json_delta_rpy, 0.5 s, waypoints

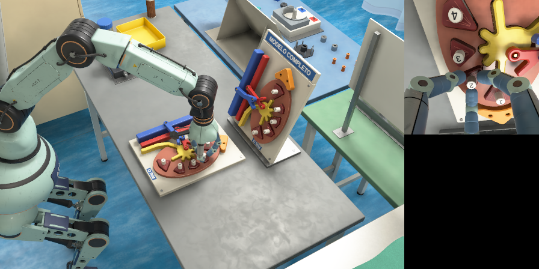R 531 -205 48, 1 -2 -100, 38 93 -2, 19, tips 0 -18 146, 15 8 146, -16 9 146. Base. Camera 344 -1094 1104, 14 67 -73, 98 -20 0

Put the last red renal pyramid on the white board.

{"arm": {"position": {"x": -0.4, "y": 0.1, "z": 13.9}, "rotation": {"roll": -0.1, "pitch": -0.5, "yaw": 0.0}, "grip": 0.19, "thumb": {"thumb_x": 0.0, "thumb_y": -3.0, "thumb_z": 0.0}, "index": {"index_x": 3.5, "index_y": 2.0, "index_z": 0.1}, "middle": {"middle_x": -2.8, "middle_y": 1.2, "middle_z": -0.1}}}
